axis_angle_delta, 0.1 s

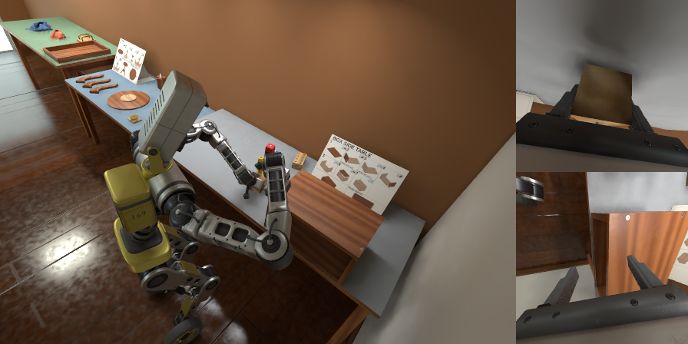R 405 -249 1038, 29 1 -96, 86 43 27, 85. L 542 63 776, 59 29 -75, -44 90 0, 70. Base. Camera -120 -736 1780, 48 58 -66, 82 -57 9

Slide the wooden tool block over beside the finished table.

right position: 0.0 0.0 0.0
left position: -1.4 -3.6 0.0; rotation: 0.00 0.00 1.00 0.5; gripper: 6.0
base: 0.0 0.0 0.0
